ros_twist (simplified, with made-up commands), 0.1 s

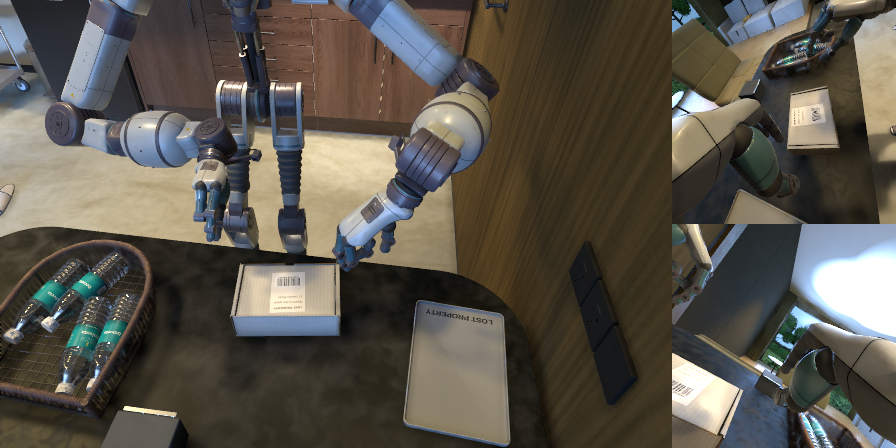R 570 24 195, 71 5 -71, 71 5 71, 16, tips 21 33 153, 23 83 155, 9 55 93. L 632 354 214, -14 8 -99, -49 86 14, 43, tips 22 -15 153, 22 -101 155, 8 -54 93. Base. Camera 1260 336 910, -72 -5 -70, -7 100 0

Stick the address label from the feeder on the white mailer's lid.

right_twist: {linear: {x: 0.000, y: 0.000, z: 0.000}, angular: {x: 0.00, y: 0.00, z: 0.00}}
right_gripper: {position: 0.016}
right_thumb: {thumb_x: 0.000, thumb_y: 0.000, thumb_z: 0.000}
right_index: {index_x: 0.000, index_y: 0.000, index_z: 0.000}
right_middle: {middle_x: 0.000, middle_y: 0.000, middle_z: 0.000}
left_twist: {linear: {x: 0.000, y: 0.000, z: 0.000}, angular: {x: 0.00, y: 0.00, z: 0.00}}
left_gripper: {position: 0.043}
left_thumb: {thumb_x: 0.000, thumb_y: 0.000, thumb_z: 0.000}
left_index: {index_x: 0.000, index_y: 0.000, index_z: 0.000}
left_middle: {middle_x: 0.000, middle_y: 0.000, middle_z: 0.000}
cmd_vel: {linear: {x: 0.000, y: 0.000}, angular: {z: 0.00}}
